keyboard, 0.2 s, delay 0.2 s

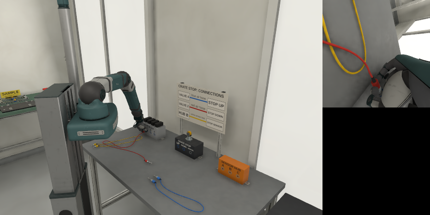R -133 773 1633, 59 80 11, -56 32 76, 1, tips 17 35 106, 19 58 107, 6 45 62. Base. Camera 1625, 0 33 94, 100 1 0

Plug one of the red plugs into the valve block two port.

> d3 w2 x1 thumb 0 0 -1 index 0 1 1
